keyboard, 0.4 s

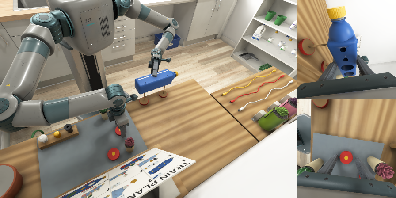R -94 691 364, 0 100 0, 48 0 -88, 72. L 74 594 634, -9 0 -100, 1 -100 0, 69. Base. Camera 1506, 5 77 63, 100 -7 0

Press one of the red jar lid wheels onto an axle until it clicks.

R> f8 w1 L> f4 s1 x10
